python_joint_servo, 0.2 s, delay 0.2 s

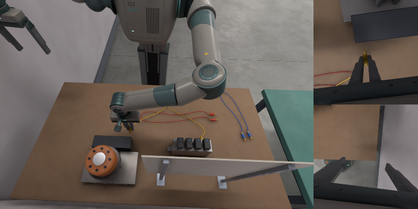R joints 9 105 7 127 112 -94 37, 372 -475 369, 0 0 -100, 0 -100 0, 128. L joints 87 12 -109 95 -95 71 -88, 559 -18 63, -1 1 -100, 14 -99 -1, 14. Torso joints 820. Base. Camera 846 167 817, -52 -8 -85, -15 99 1
right.servo_j([0.162, 1.840, 0.123, 2.217, 1.956, -1.633, 0.654])
right.gripper.move(0.128)
left.servo_j([1.510, 0.202, -1.906, 1.650, -1.654, 1.234, -1.528])
left.gripper.move(0.014)
torso.move(0.820)
base.move(0.000, 0.000, 0.000)

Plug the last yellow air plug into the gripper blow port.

right.servo_j([0.165, 1.839, 0.121, 2.217, 1.956, -1.634, 0.654])
left.servo_j([1.486, 0.162, -1.907, 1.557, -1.658, 1.222, -1.601])
left.gripper.move(0.000)
